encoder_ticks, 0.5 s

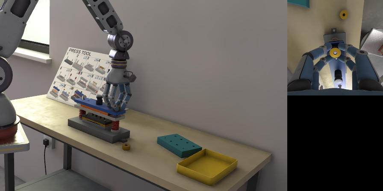R joints 0 20 123 -1 37 162, 730 -1 934, 0 -1 -100, -95 -32 0, 15, tips 19 -15 146, 18 15 146, -18 15 146, -18 -15 146. Torso joints 395. Camera 214 -1160 1308, 46 85 -25, 89 -46 8
2046,2274,3444,2039,2473,3895,15,19,-15,146,18,15,146,-18,15,146,-18,-15,146,395

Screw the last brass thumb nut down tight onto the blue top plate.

2050,2249,3434,2040,2508,3844,29,18,-23,147,18,22,146,-18,24,146,-18,-22,147,395
